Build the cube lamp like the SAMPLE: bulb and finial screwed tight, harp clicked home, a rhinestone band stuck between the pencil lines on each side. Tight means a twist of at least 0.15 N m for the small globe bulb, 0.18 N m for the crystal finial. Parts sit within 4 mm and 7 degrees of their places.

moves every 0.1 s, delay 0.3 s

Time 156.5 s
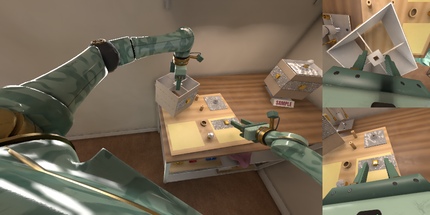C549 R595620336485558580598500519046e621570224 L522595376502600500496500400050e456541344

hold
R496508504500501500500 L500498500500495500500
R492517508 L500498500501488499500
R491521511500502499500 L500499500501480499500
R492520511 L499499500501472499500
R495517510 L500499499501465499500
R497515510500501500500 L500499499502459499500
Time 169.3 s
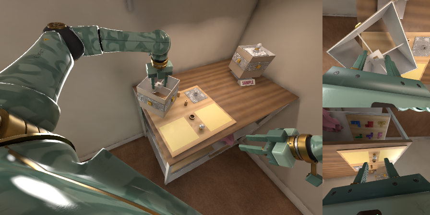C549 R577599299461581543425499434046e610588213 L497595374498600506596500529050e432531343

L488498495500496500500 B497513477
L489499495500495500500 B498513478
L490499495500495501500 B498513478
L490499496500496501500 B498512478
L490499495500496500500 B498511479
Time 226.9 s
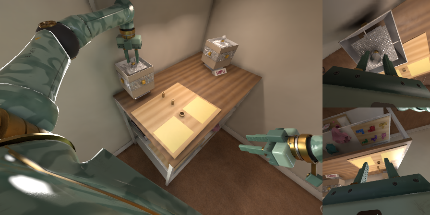C549 R577599299461581543425499434046e610588213 L461581408500600501599500511039e430530343

L500499499501442500500
L500499499501445500500
L499499499501450500500
L500499500501461500500
L500500500500473500461
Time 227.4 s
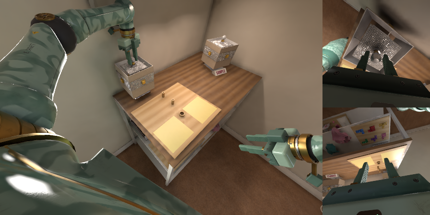C549 R576599299461581543425499434046e610587213 L461581408500600501537499593039e430526342

L500500500500486500500
L500499499500495500500
hold
hold
hold
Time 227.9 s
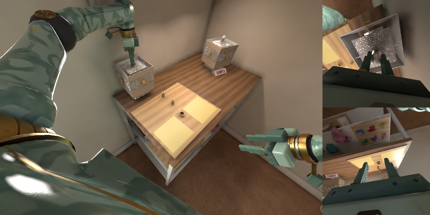C549 R576599299461581543425499434046e610588213 L461581408500600500485500599026e431525342

L500499500500515500500
L500499500500532500500
L499500499499546500500
L499500499499553500500e499503500
L500500499499556500500
L500500499499558500500
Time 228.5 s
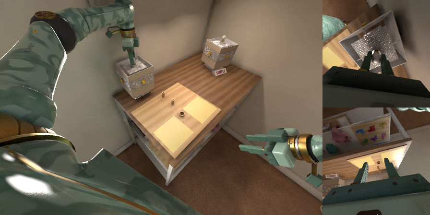C549 R576599299461581543425499434046e610587213 L461581408500600501507499600026e431525342

L500500499498558500500
L500500499498558500500
L500500499499559500500
L500500500499559500500
L500500500499559500500e501503499
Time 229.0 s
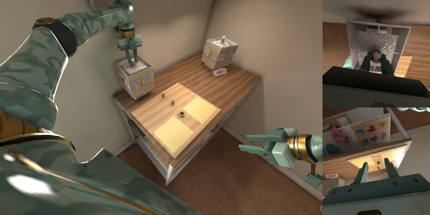C549 R577599299461581543425499434046e610588213 L461581408501600501589499545026e430529342

L500500499500559501500
L500500499500558500500
L500500500499557500500
L500500500499555500500
L501500499499551500500
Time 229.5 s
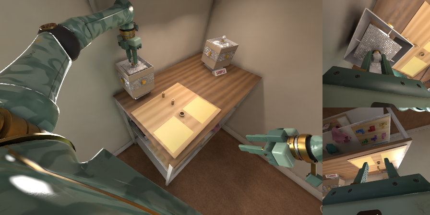C549 R577599299461581543425499434046e610588213 L461581408501600501581500441026e430532343

L501500499500540500500
L500500499500527500500
L500500499500514500500
hold
hold
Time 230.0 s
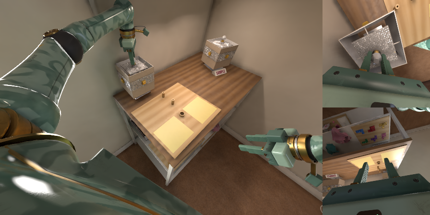C549 R577599299461581543425499434046e610588213 L461581408501600501500501400026e430535343

L500500500499500500513
hold
L500499500500500500500
hold
L499499499500497500500
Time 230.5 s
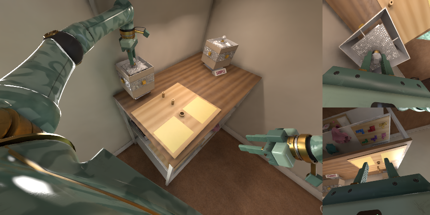C549 R577599299461581543425499434046e610588213 L461581408501600501488501401035e431535343

L499500499500485500500
L500500500500470500500
L500499500501456500500
L500499499501448500500e498492500
L499499499501443500500
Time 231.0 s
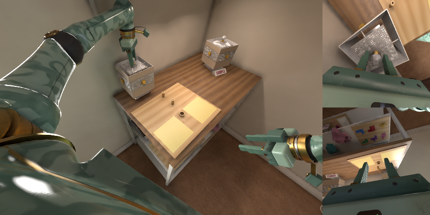C549 R577599299461581543425499434046e610588213 L461581408501600501497501400039e431535343

L500499500501442500500
L500499500501442500500
L500500499500442499500
L500500499500442499500
L499499499501441500500
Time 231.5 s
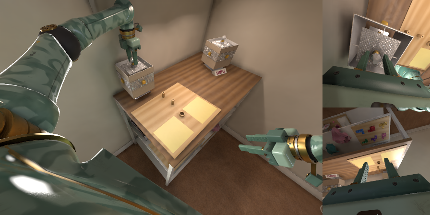C549 R577599299461581543425499434046e610588213 L461581408500600501580500440039e430532343

L500499499501441500500e499490499
L500499500501442500500
L500499500501442500500
L500500499501442500500
L499499499501445500500
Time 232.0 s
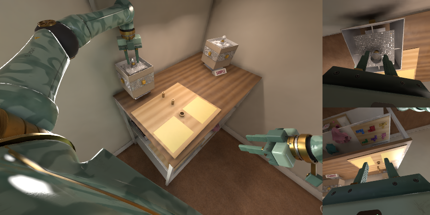C549 R577599299461581543425499434046e610588213 L461581408501600501590499543039e430529342

L499499500501450500500
L500499500500461500500
L500499499500473499461
L500499499501486500500
L499500500501495500500
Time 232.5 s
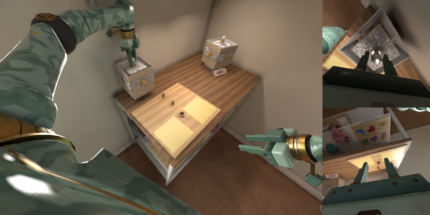C549 R577599300461581543425499434046e610588213 L461581408500600501510499599039e431526342

hold
L500500500500500500500
hold
hold
hold
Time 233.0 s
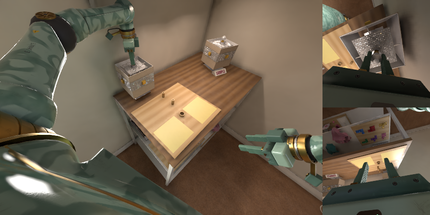C549 R577599300461581543425499434046e610588213 L461581408501600501484500599026e431525342

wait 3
L500501500
hold
hold
L500501500500515500500
L500501500500532500500
L499501500500545500500
L499501500499554500500e499504500
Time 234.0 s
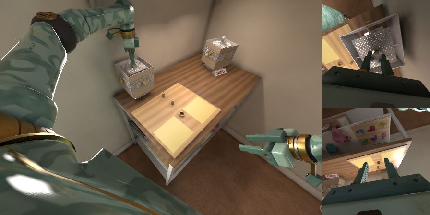C549 R577599300461581543425499434046e610588213 L461581408501600500484500599026e431525343

L500501500499558500500
L500501500499559500500
L500501499499559500500
L500501499499559500500
L500501499499559500500
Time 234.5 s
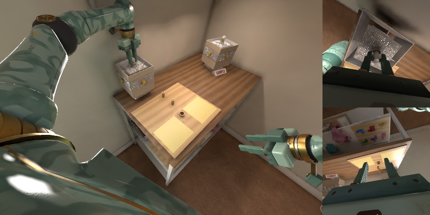C549 R577599299461581543425499434046e610588213 L461581408500600501562499579026e430527343

L500501500499559500500e501504501
L500501500498559500500
L500501499499559500500
L500501499499559500500
L500501499499557500500
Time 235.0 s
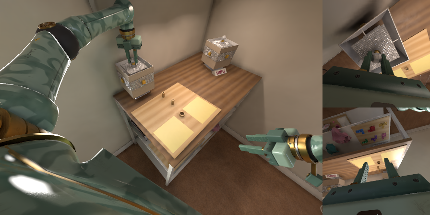C549 R577599299461581543425499434046e610588213 L461581408501600501598499482026e430530343

L500501499499556501500
L500501499499551501500
L500501500499540500500
L500501500499527500500
L500501499500514500500
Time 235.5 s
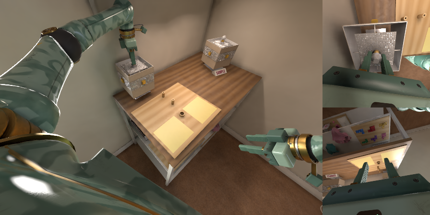C549 R577599299461581543425499434046e610588213 L461581408501600501531501405026e430534343

hold
hold
hold
L500501500499500500513
hold
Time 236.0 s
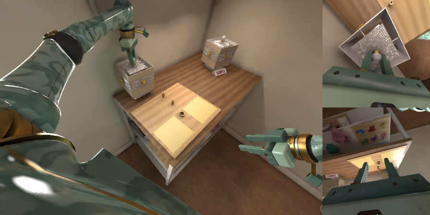C549 R577599299461581543425499434046e610588213 L461581408501600501487501401026e430535343

hold
L500499499
L500499499500491500500e499495499
L500499499501477500500
L500499500501462500500
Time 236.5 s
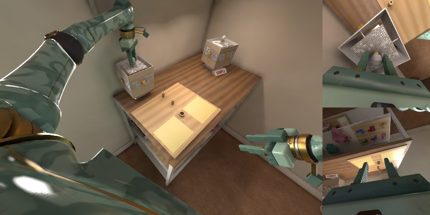C549 R576599299461581543425499434046e610588213 L461581408501600500487500401039e431535343

L500499500500451500500
L500499500500445500500
L500499499501443500500
L499500499501442500500
L499499499501441500500
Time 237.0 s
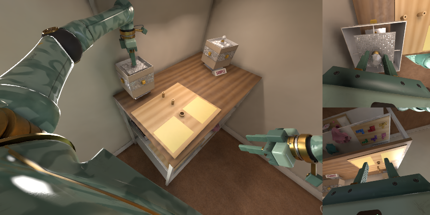C549 R577599299461581543425499434046e610588213 L461581408501600501547500412039e430533343

L500499500500441500500
L500500500500442500500e502491499
L500499500501442500500
L500499499501442500500
L500500499501443500500
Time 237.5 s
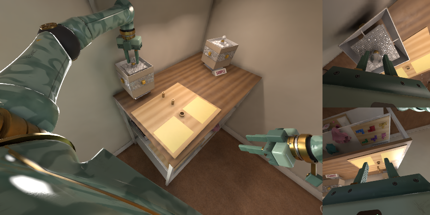C549 R577599299461581543425499434046e610588213 L461582408500600500600500500039e430531343

L500499499501442500500
L500499499501443500500
L499499499501446500500
L499499500501455500500
L500500500501467500500
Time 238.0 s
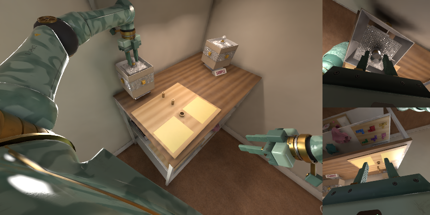C549 R577599299461581543425499434046e610588213 L461582408500600501547499588039e431528343

L500500500500480500461e501495499
L500499499500491499500
hold
hold
hold
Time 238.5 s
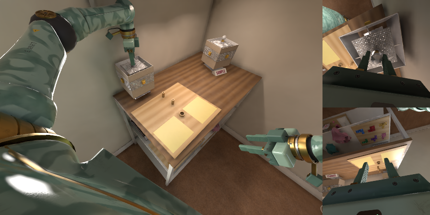C549 R576598299461581543425499434046e610587213 L461581408500600500485500599027e431524342

hold
L500499500
hold
L500499500500509500500
L500499499500523500500
L500499499500538500500
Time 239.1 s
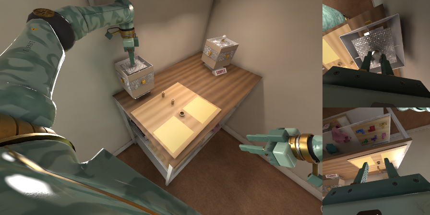C549 R576598299461581543425499434046e611587213 L461581408501600500484500599026e431524342

L500499499500549500500
L500499500499555500500
L500499500499557500500
L500499499499559500500
L500499499499559500500e500502499
